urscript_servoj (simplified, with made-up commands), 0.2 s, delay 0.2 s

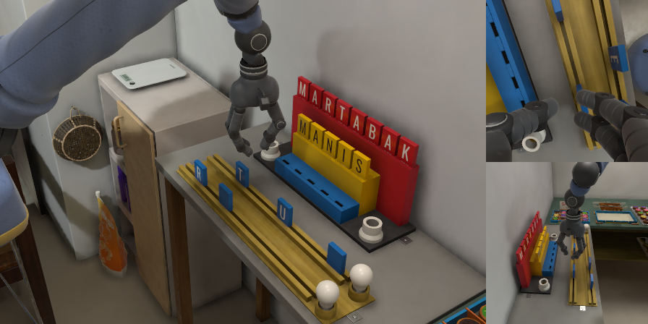R joints -31 136 23 123 -54 20 7, 632 -389 136, 3 -1 -100, -83 56 -4, 20, tips 0 -22 177, 15 21 178, -15 20 178. Torso joints 570. Camera -241 -1166 841, 61 57 -54, 68 -73 0
servoj([-0.5471, 2.3770, 0.4043, 2.1550, -0.9385, 0.3470, 0.1241])
rq_move(222)
set_thumb([0.000, -0.022, 0.177])
set_index([0.015, 0.021, 0.178])
set_middle([-0.015, 0.020, 0.178])
set_torso([0.570])

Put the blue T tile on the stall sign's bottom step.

servoj([-0.6449, 2.3771, 0.4635, 2.1768, -0.9300, 0.3167, -0.1506])
set_middle([-0.015, 0.021, 0.178])
